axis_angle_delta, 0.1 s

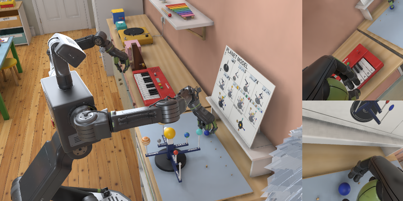R 629 -194 828, 0 0 -100, 52 -85 0, 43, tips 15 18 124, 24 76 126, 7 76 125, -10 40 66, -21 39 59. L 393 313 1015, 0 0 -100, -91 43 0, 4, tips 15 -38 124, 24 -56 125, 6 -56 125, -10 -40 66, -22 -39 60. Base. Camera -126 -1162 1802, 36 76 -54, 89 -45 -5

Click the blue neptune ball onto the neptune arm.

right position: 0.4 -0.1 -1.1; rotation: -0.29 -0.93 0.21 0.1; thumb: 0.0 0.0 0.0; middle: 0.0 0.1 0.1; ring: 0.0 0.0 0.0; little: 0.0 0.0 0.0
left position: 0.0 0.0 0.0; gripper: 0.4; thumb: 0.0 0.0 0.1; ring: 0.0 0.0 0.0; little: 0.0 0.0 -0.1
base: 0.0 0.0 0.0
